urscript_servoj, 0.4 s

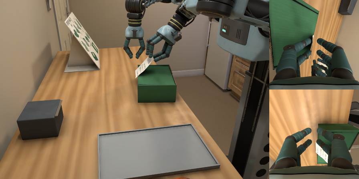R joints 110 41 -109 98 -78 81 64, 495 -168 1010, 4 0 -100, -98 17 -4, 13, tips 19 -14 131, 19 15 131, -19 14 131, -19 -14 131. L joints 108 8 -100 114 -113 90 113, 438 -38 1041, 62 6 -78, 77 9 63, 14, tips 19 15 131, 19 -15 131, -19 -15 131, -19 15 131. Torso joints 711. Base. Camera 649 832 1322, -13 -89 -44, -99 16 -2
servoj([1.9139, 0.7118, -1.9021, 1.7182, -1.3641, 1.4174, 1.1249]) # right
rq_move(226) # right
set_thumb([0.019, -0.014, 0.131]) # right
set_index([0.019, 0.015, 0.131]) # right
set_middle([-0.019, 0.014, 0.131]) # right
set_ring([-0.019, -0.014, 0.131]) # right
servoj([1.8813, 0.1423, -1.7449, 1.9833, -1.9774, 1.5723, 1.9709]) # left
rq_move(223) # left
set_thumb([0.019, 0.015, 0.131]) # left
set_index([0.019, -0.015, 0.131]) # left
set_middle([-0.019, -0.015, 0.131]) # left
set_ring([-0.019, 0.015, 0.131]) # left
set_torso([0.711])
set_base([0.000, 0.000, 0.0000])

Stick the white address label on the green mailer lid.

servoj([1.9388, 0.6546, -1.9169, 1.7875, -1.3461, 1.3865, 1.2388]) # right
set_thumb([0.019, -0.014, 0.132]) # right
set_index([0.019, 0.014, 0.130]) # right
servoj([1.8932, 0.1242, -1.7534, 2.1271, -1.9800, 1.6135, 2.0877]) # left
set_middle([-0.019, -0.015, 0.132]) # left
set_base([0.000, 0.000, 0.0001])
